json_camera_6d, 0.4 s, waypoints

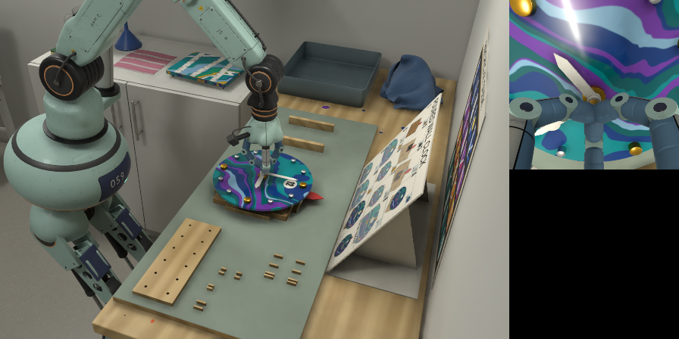R 21 -3 1306, -1 81 58, -11 -58 81, 0, tips 0 -6 131, 5 3 131, -5 3 132. Base. Camera 836, 2 -82 -58
{"arm": {"position": [0.021, -0.003, 1.306], "rotation": [-0.994, 0.055, -0.090, -0.105, -0.577, 0.810], "gripper": 0.000, "thumb": [0.000, -0.006, 0.131], "index": [0.005, 0.003, 0.131], "middle": [-0.005, 0.003, 0.132]}, "base": [0.000, 0.000, 0.000]}

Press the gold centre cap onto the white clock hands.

{"arm": {"position": [0.021, -0.006, 1.304], "rotation": [-0.994, 0.056, -0.089, -0.105, -0.577, 0.810], "gripper": 0.017, "thumb": [0.000, -0.015, 0.132], "index": [0.014, 0.008, 0.132], "middle": [-0.014, 0.008, 0.133]}, "base": [0.000, 0.000, 0.000]}
